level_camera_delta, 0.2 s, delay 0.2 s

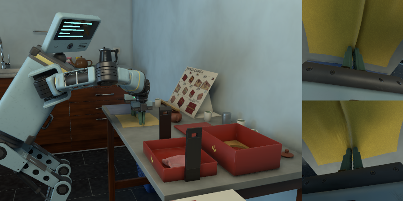R -48 466 1510, 1 100 -1, 96 0 30, 5. L -102 466 1689, 0 100 0, -96 0 -29, 6. Base. Camera 479, 0 22 98, 100 -1 0

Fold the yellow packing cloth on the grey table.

R500501500500500500495 L500502501501500501495 B500500500
